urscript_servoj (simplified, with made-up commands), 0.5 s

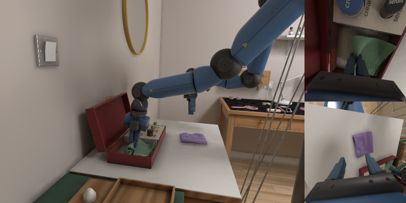R joints 24 2 95 26 -111 -26, 398 -259 119, -7 48 -88, -13 87 48, 60. L joints -12 32 44 0 -67 102, 622 104 54, 14 -3 -99, -99 -1 -14, 11. Torso joints 794. Base. Camera 388 845 404, 21 -96 -21, -98 -22 3
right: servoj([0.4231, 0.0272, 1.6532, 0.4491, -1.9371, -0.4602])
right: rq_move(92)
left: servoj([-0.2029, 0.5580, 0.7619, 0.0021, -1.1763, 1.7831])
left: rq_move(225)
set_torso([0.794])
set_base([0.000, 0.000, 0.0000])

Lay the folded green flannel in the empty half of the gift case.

right: servoj([0.4225, 0.0285, 1.6509, 0.4491, -1.9367, -0.4599])
left: servoj([-0.1959, 0.6230, 0.5814, 0.0027, -1.0012, 1.7751])
left: rq_move(237)
set_base([0.000, 0.000, 0.0003])
